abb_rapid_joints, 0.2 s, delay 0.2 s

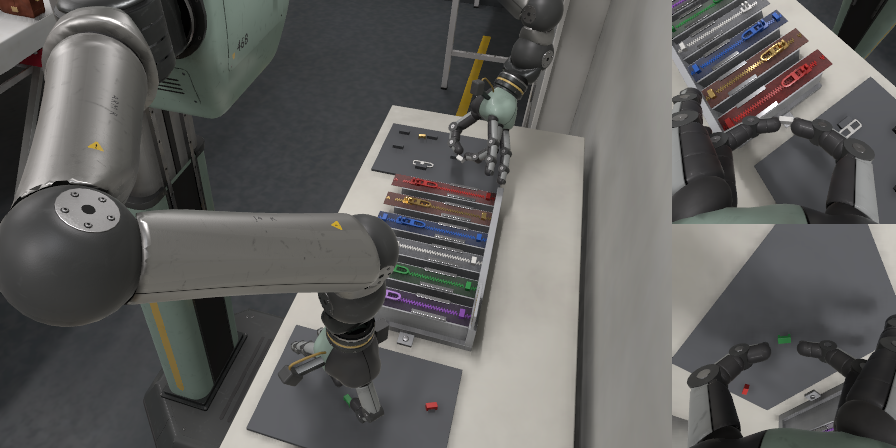R joints 94 66 -122 120 -64 -11 -1, 385 -333 29, -2 2 -100, -78 62 3, 26, tips 0 -23 129, 23 103 129, 0 21 130, -23 103 129. L joints 82 51 -104 88 -65 40 86, 450 201 89, -38 -60 -71, -76 64 -13, 10, tips 0 16 129, 23 -91 138, 0 -11 131, -23 -91 138. Torso joints 807. Base. Camera 511 -760 761, -23 70 -67, 95 31 0
T_ROB_R: MoveAbsJ [93.7,66.0,-122.0,120.2,-63.6,-11.0,-0.7], vmax, fine, tool0;
T_ROB_R: g_MoveTo 26.2;
T_ROB_R: Set_thumb [0.0,-22.8,129.0];
T_ROB_R: Set_index [23.0,102.6,129.0];
T_ROB_R: Set_middle [0.0,21.1,130.3];
T_ROB_R: Set_ring [-23.0,102.8,128.9];
T_ROB_L: MoveAbsJ [82.5,51.3,-104.2,88.5,-65.3,40.2,85.5], vmax, fine, tool0;
T_ROB_L: g_MoveTo 9.8;
T_ROB_L: Set_thumb [0.0,16.4,129.3];
T_ROB_L: Set_index [23.0,-90.7,138.4];
T_ROB_L: Set_middle [0.0,-11.1,131.0];
T_ROB_L: Set_ring [-23.0,-91.2,137.5];
Set_torso [806.9];
Set_base [0.0,0.0,0.0];

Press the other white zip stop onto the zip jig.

T_ROB_R: MoveAbsJ [93.6,65.9,-122.0,119.9,-63.5,-10.9,-0.8], vmax, fine, tool0;
T_ROB_R: g_MoveTo 25.9;
T_ROB_R: Set_thumb [0.0,-22.3,128.6];
T_ROB_R: Set_index [23.0,103.1,129.4];
T_ROB_R: Set_middle [0.0,21.2,130.3];
T_ROB_R: Set_ring [-23.0,103.4,128.6];
T_ROB_L: MoveAbsJ [65.4,61.8,-94.5,84.1,-48.4,45.2,97.3], vmax, fine, tool0;
T_ROB_L: g_MoveTo 0.0;
T_ROB_L: Set_thumb [0.0,14.3,128.0];
T_ROB_L: Set_index [23.0,-90.6,138.5];
T_ROB_L: Set_middle [0.0,-7.7,129.6];
Set_base [-0.1,0.1,0.0];
